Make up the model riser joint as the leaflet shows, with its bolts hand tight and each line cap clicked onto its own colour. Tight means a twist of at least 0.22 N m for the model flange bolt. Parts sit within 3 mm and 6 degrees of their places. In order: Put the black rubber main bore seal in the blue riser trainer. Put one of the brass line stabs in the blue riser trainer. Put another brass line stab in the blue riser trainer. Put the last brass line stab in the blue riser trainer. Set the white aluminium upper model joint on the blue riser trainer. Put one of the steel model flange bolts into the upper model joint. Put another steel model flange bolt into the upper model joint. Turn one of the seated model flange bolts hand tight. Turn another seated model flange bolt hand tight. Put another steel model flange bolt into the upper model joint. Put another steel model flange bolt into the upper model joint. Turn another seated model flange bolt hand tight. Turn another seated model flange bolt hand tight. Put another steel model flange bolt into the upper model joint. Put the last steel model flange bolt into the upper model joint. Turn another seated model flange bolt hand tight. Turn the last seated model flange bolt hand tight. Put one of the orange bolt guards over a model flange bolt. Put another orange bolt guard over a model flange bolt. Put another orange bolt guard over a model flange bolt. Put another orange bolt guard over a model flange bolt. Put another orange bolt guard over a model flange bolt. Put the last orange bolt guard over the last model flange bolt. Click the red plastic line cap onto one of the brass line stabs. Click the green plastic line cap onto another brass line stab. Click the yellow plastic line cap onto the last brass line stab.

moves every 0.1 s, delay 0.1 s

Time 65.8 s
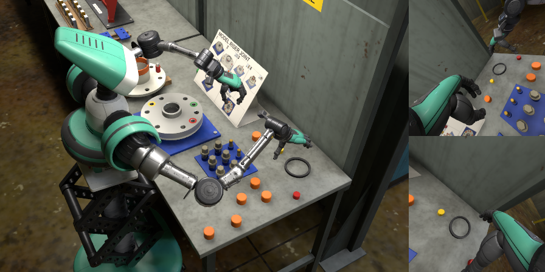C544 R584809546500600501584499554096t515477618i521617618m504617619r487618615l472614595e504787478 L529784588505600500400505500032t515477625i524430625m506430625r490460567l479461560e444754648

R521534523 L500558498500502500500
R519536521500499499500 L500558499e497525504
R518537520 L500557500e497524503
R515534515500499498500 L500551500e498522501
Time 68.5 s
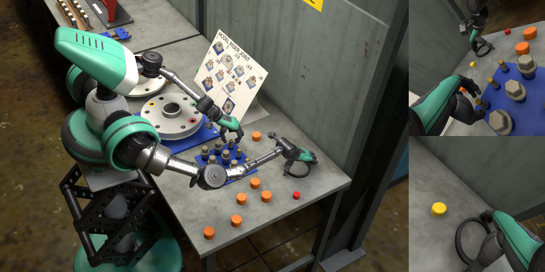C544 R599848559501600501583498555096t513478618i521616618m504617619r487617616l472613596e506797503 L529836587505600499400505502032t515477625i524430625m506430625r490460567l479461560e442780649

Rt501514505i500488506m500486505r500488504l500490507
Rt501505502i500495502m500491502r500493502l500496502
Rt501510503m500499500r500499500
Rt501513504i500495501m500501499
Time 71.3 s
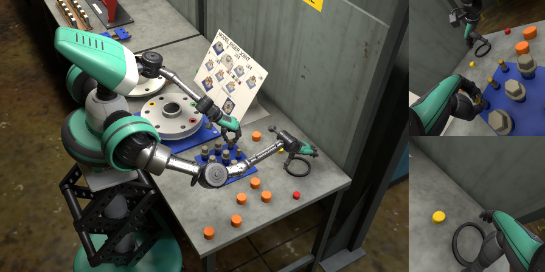C544 R599841561501600501582498558096t515477617i521616618m504616619r487617615l471614595e507795503 L529836587505600499400505502007t516465624i524442625m506443625r490460558l479460553e442780649

R499508500
R500508500
R500507500 Lr499499499l500499499
R500506500
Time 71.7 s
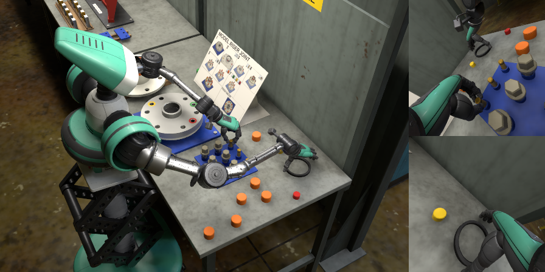C544 R599845561501600501582498558096t515477617i521616618m504616619r487617615l471614595e507796504 L529836587505600499400505502007t516465624i524442625m506443625r490459557l478459552e442780649

R499505500
R499504500
R500503500
R500502500
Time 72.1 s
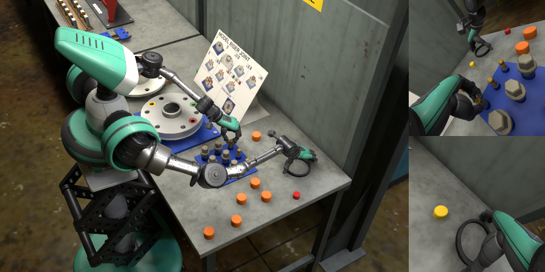C544 R599847561502600501582498558096t515477617i521616618m504616619r487617615l471614595e506797504 L529836587505600499400505502007t516465624i524442625m506443625r490458556l478458551e442780649

R500501500
hold
hold
R499500500i500499501m500499501l500499501
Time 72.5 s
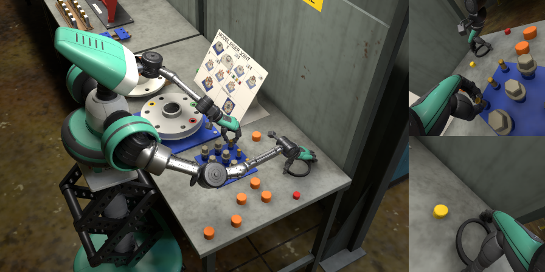C544 R599848561502600501582498557096t515477617i521616618m504616619r487617615l471614595e506797504 L529836587505600499400505502007t516465624i524442625m506443625r490458556l478458551e442780649

Rt500507504i500493504m500493504r500494504l500494505
Rt500512507i500488507m500488506r500489506l500489508
Ri500487506m500487505r500489506l501490507
Rt500509504i500489504m500486503r500489503
Rt500504501i500501500m500499500r500496501l500497502
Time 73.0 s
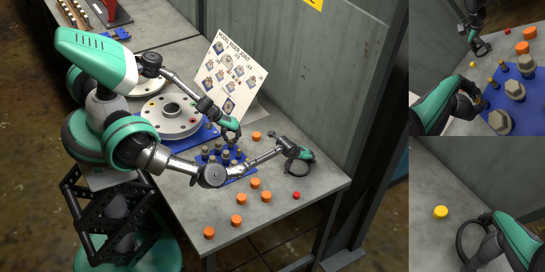C544 R599847561502600502582497558096t515484622i521606624m504610624r487608621l472605602e506797504 L529836587505600499400505502007t516465624i524442625m506443625r490458556l478458551e442780649

Rt500512504i500497501m501500500 Lt499488496r500499500
R499503499t500522505i500492502m500499500r500498500 L500496500
R500501499t500527505i499487503m500496501r500497501 L500493500
R500500500m500494501r500496501 L500488500
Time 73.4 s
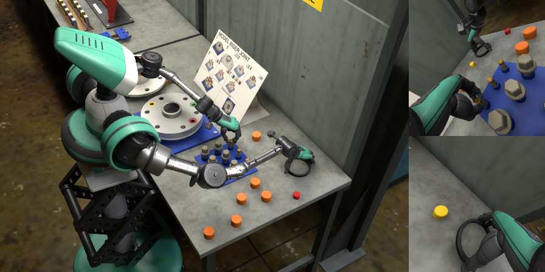C544 R599847561502600502582497557096t515487623i521606624m504608624r487604621l472602604e506797504 L529836587505600499400505502007t515465624i524442625m506443625r490458556l478458551e442780650

R500499500t500524504r501495501 L500485500
R500498500t500523504i499487504 L500481500t500487496i498507498m500508497
R500497500 L500478501t501485494i498508497m500509496
R500496500 L499474504t501483494i498509497
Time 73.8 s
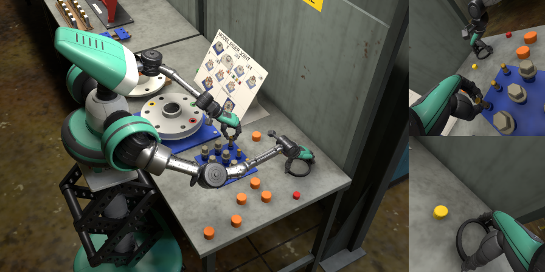C544 R599847561501600501582498558096t515489623i521607624m504608624r487605621l472602604e506797504 L529830587505600499400505502007t515465624i524442625m506443625r490457556l478458551e442778650

R499493501 L498471508500501500500t501482493m499510495
R492481507500499500500 L496471512500502500500e494484510
R484469515 L495474516500502501500
R478464520500498500500 L494475519500502501500
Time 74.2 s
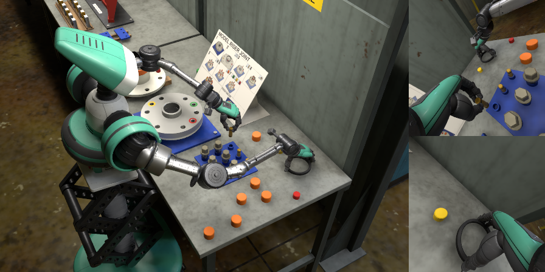C544 R598843562501600501581498558096t515489623i521607624m504608624r487604621l472602604e507797503 L529819590505600499400505503006t515464624i524442625m505444625r490457556l478458551e441773653

R475464522500498500500 L494477521500503500500
R474465523500498500500 L494479522500503500500
R474467523500498500500t499522504r501494501 L494480522500503501500
R477473520500498501500 L495485521500502501500
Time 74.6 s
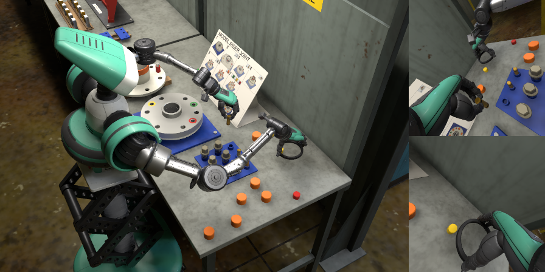C544 R588828571502600501580498560096t515489623i521607624m504607624r487604621l472602604e507796500 L526809599505600499400505507006t515464624i524442625m505444625r490457556l478458551e435768659

R481480517500498501500 L496489517500502501500
R487490512e502496501 L497495511
R492497507 L498499507500501500500
Lt500483494i498510496
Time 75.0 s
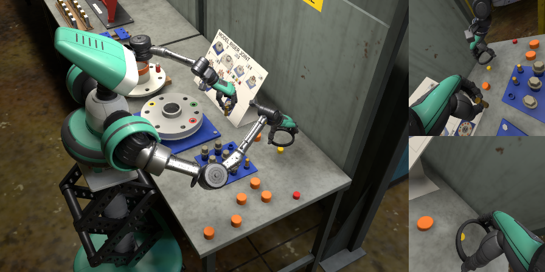C544 R579820579502600501578498562096t515488623i521606624m504607624r487604621l472602604e507794501 L524804606504600499401504510006t515464624i524442625m505444625r490457556l478458551e431767662

hold
R499500500
hold
B499500500
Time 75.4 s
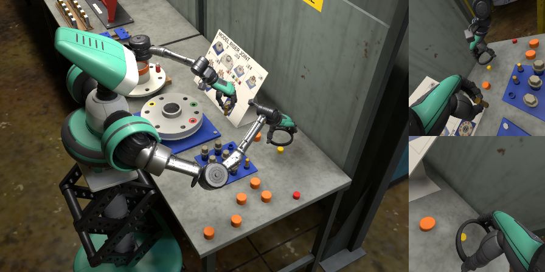C544 R579820579501600501578498562096t515488623i521606624m504607624r487604621l472602604e507794501 L524804607504600499401504511006t515465624i524443625m505444625r490457556l478458551e431767663

B493503500
B482507499
B469512499
B457515499
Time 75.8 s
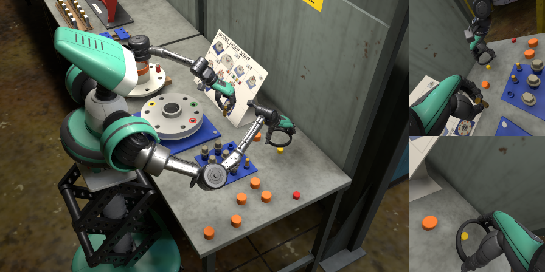C544 R576821579500600501578499562096t515488623i521606624m504607624r487604621l472602604e504794500 L522805606503600499401503511006t515465624i524443625m505444625r490457556l478458551e427767662

B448519498
Rt498522504r502494501 B443521498
B442522498
B443521498
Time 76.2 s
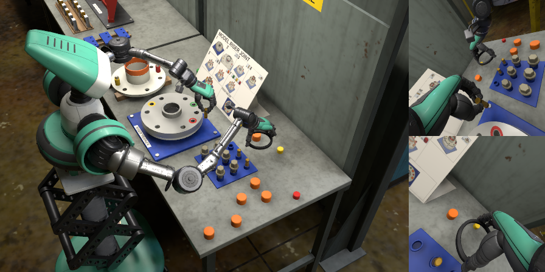C544 R553820574501600501579498562096t515488623i521606624m504607624r487604621l472602604e482794496 L499804602504600499401504511006t515465624i524443625m505444625r490457556l478458551e406767659

B448519498
B457515499
B468512499
B480507499
